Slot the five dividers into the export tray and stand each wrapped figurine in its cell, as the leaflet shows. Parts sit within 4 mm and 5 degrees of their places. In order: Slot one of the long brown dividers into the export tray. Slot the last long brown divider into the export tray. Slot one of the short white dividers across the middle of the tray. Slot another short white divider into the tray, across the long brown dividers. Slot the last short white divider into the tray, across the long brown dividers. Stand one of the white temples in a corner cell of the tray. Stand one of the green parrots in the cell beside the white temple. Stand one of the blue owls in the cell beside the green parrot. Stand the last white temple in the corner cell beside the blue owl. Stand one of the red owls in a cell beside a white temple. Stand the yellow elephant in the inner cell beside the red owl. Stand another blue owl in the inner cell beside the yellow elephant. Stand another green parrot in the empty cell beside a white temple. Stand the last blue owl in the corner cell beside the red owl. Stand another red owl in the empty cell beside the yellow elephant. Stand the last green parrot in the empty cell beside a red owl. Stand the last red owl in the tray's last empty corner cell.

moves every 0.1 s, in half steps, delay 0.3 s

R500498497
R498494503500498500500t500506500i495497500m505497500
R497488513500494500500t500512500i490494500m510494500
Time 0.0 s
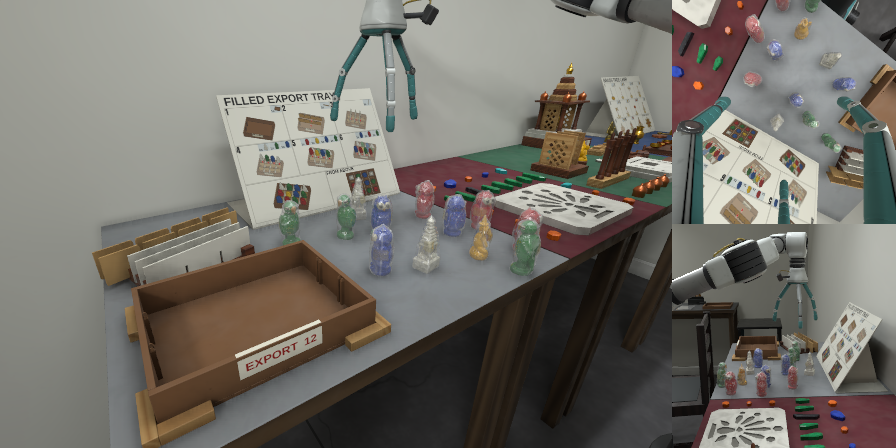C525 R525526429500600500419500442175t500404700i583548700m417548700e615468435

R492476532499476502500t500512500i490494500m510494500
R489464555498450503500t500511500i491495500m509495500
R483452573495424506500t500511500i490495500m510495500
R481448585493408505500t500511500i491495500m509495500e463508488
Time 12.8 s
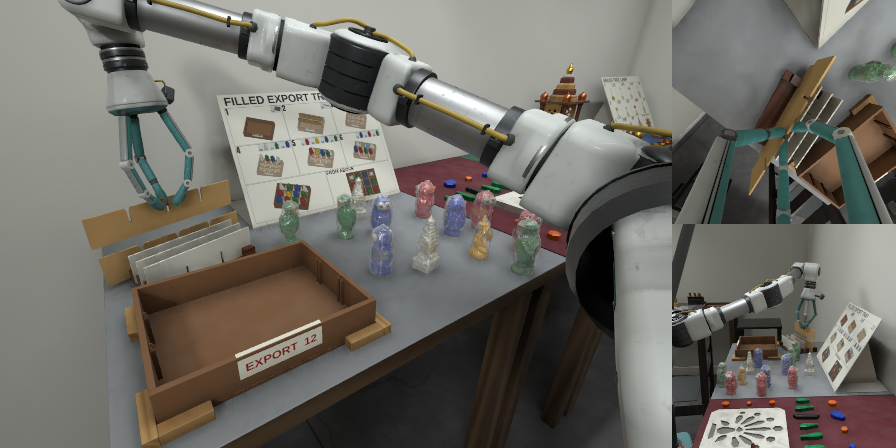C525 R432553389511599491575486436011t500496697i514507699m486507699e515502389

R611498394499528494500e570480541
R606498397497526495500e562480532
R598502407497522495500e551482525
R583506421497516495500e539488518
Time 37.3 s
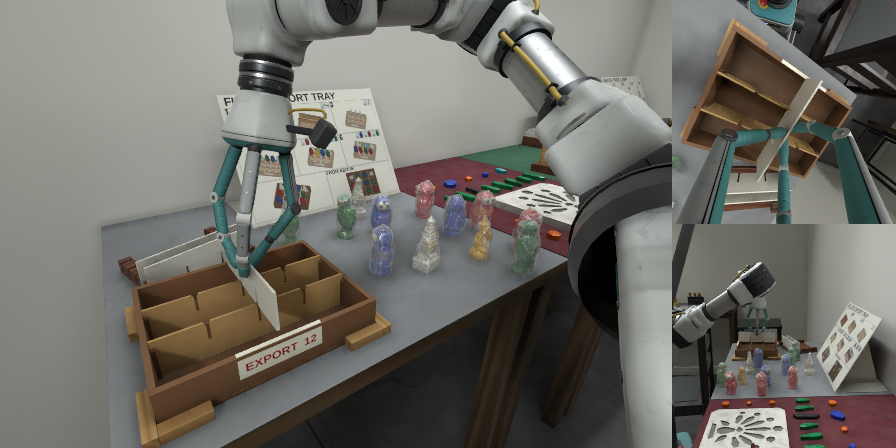C525 R476559347484597482419477447010t500497697i513508700m486507699e565484409

R500508496
R501510494506500501500
R503512493507500503500
R504510495505500504500
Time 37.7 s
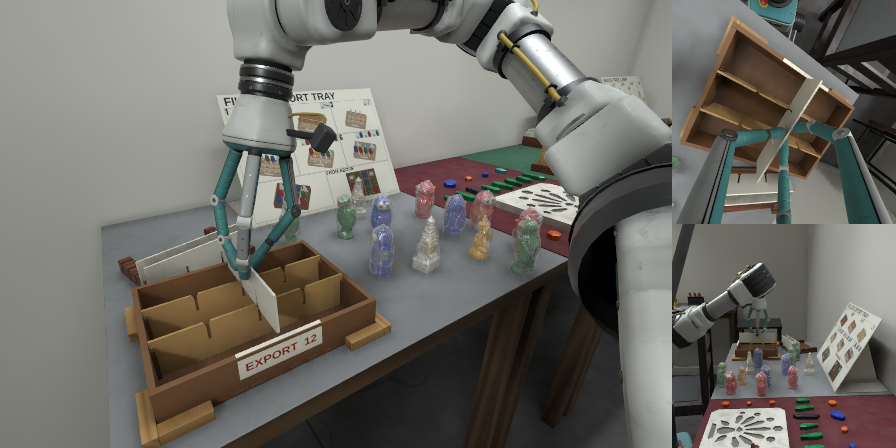C525 R476560347484597483419477447010t500497697i513508700m486507699e564484410

hold
hold
hold
hold
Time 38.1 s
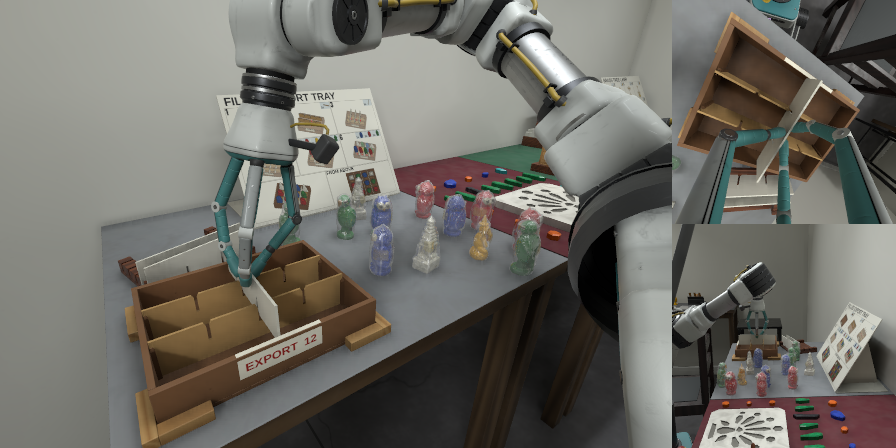C525 R476562347482597485419477446010t500497697i513508700m486507699e564484409

R500504496
R500514496e498502501
R500524496
R501530497
R502532499
R501528497
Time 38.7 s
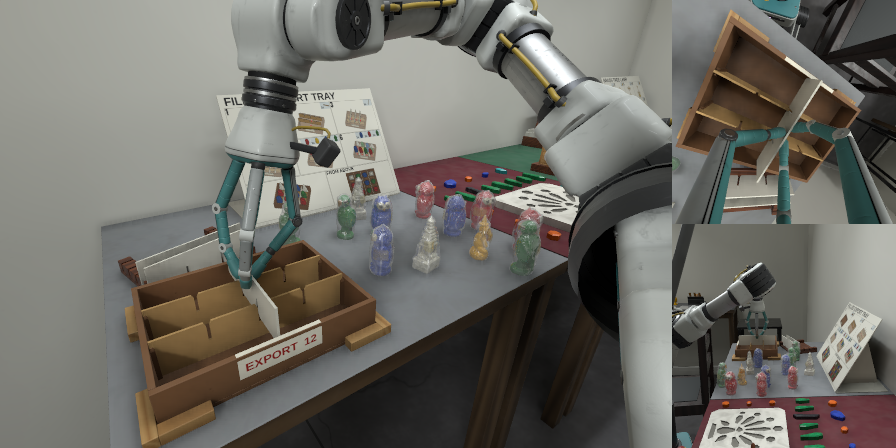C525 R476564347482597485419477446010t500497697i513508700m486507699e564484409

R501520497
R501514497
hold
hold
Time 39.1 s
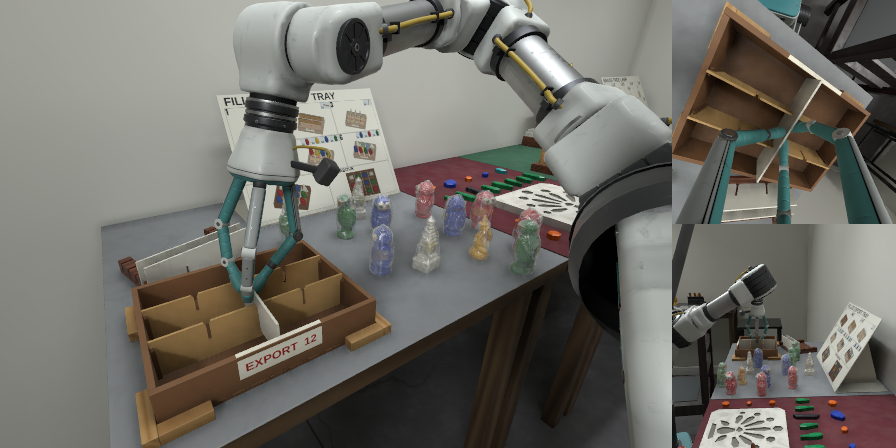C525 R476568347482597485419477446010t500497697i513508700m486507699e563485410

hold
hold
Rt500504499i500500499m501500500
Rt500499500i500500501m500500501
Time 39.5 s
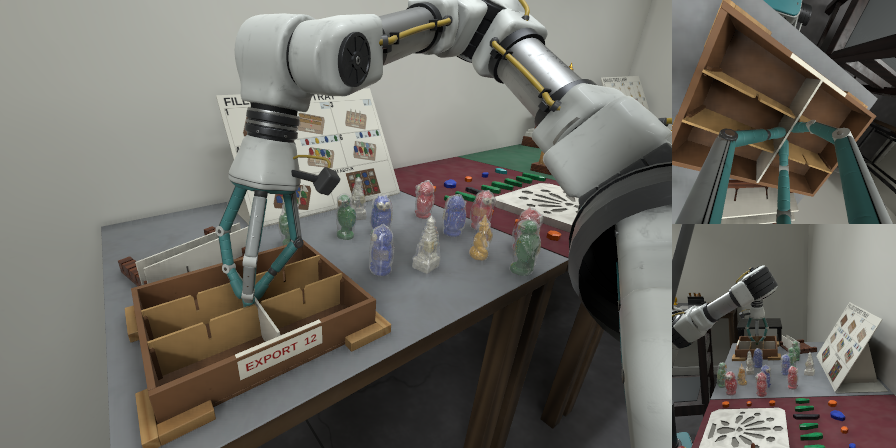C525 R476570347482597485419477446010t500497697i513508700m486507699e563486411

R500498496i501500500m499500500
Rt500498500i502500500m498500500
R497498495t500498500m497500499
R497496495t500497500i503501500m497501500
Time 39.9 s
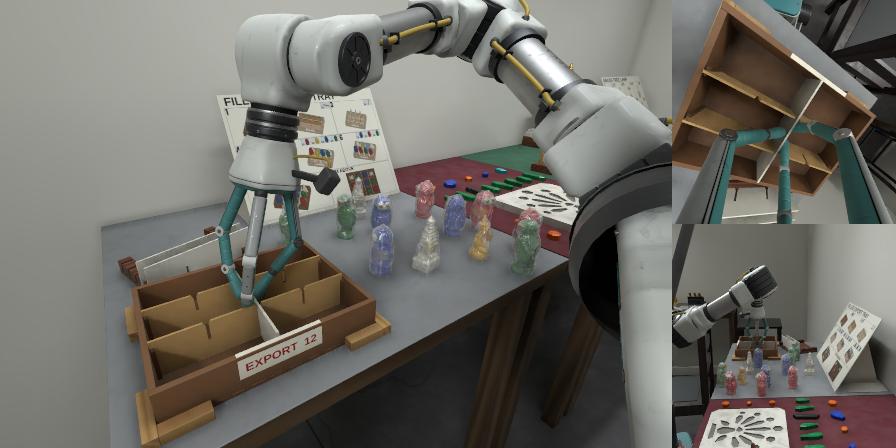C525 R476570347482597485419477446012t500496697i514509700m486509700e563486411

R498484497t500490501i505502500m495502500
R499466498503498501500t500489502i504502500m496503500
R493436504503490501500t500491502m498501500e507486493
R485412514502476499500i499499499m501500500e505486492
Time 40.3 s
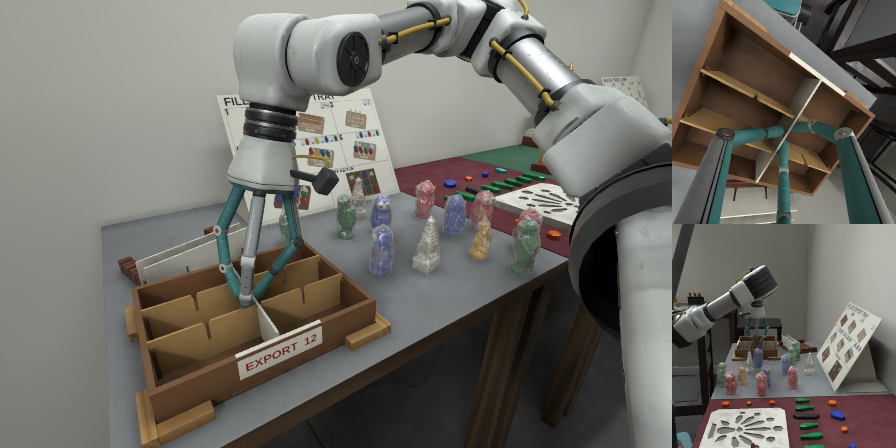C525 R476570346482597485419477446018t500492697i516509700m483509699e562486410

R466408533502448499500m502499500e485504498
R451422549503418498500t500499500m502499500e459522502
R436450563505396497500i499500500e429542504
R430472569506386499500e415548499
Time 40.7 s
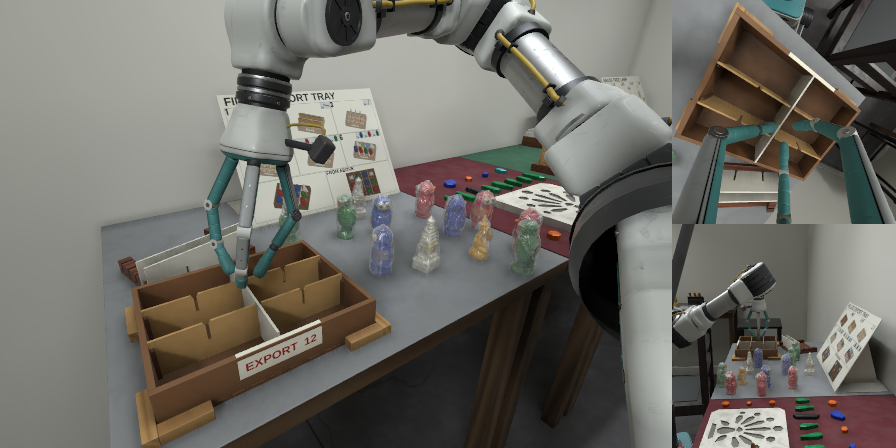C525 R474560348483597485424477440029t500481699i518510699m481511699e563484409

R428488570506382499500e403552492
R426496571507380500500e402550485
R426498571507380503500e403548476
R428502570507380503500e405542467
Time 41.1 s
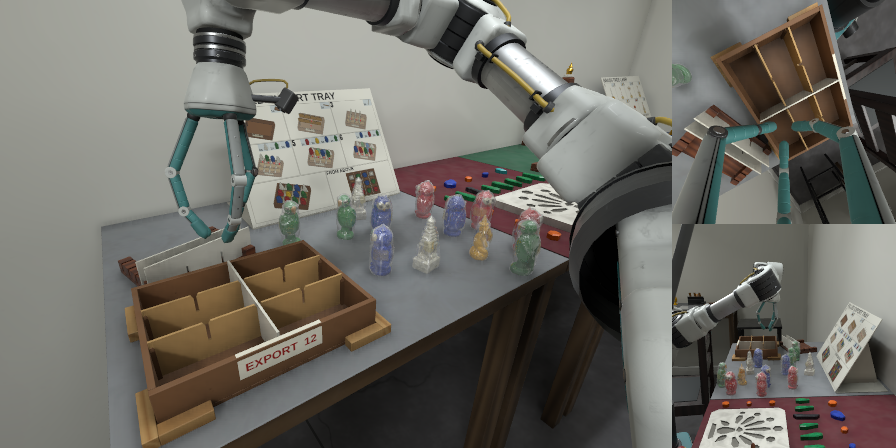C525 R463552360496598480477480405027t500480699i517510699m483510699e550490409

R430512569507382503500e410544464
R432526565505388504500e420544465
R445542552505412504500
R464550536503440505500
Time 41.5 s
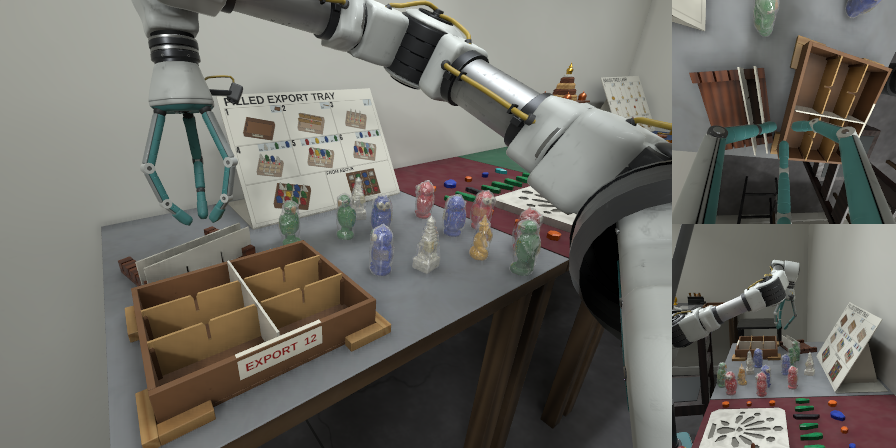C525 R453552371507598484535482408027t500480699i517510699m483510699e538496405

R481546519504468502500
R491538508
R497522499
R501510497501498502500
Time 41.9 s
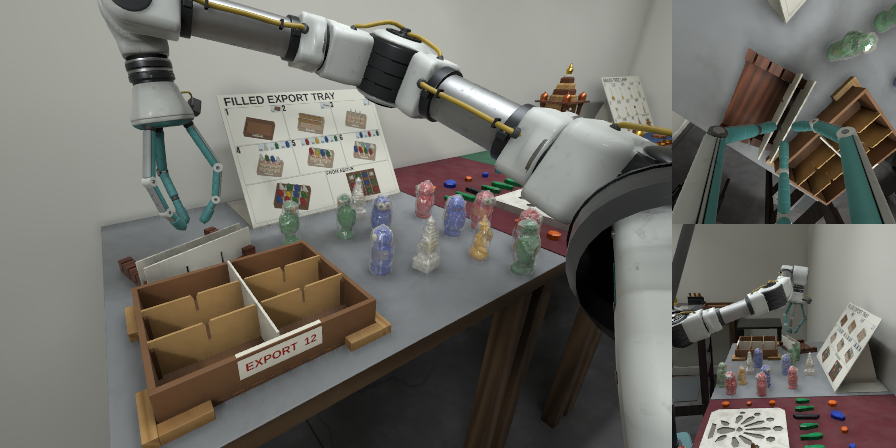C525 R445559380512599489574484435027t500480699i517510699m483510699e527503401

hold
hold
R501498497
hold
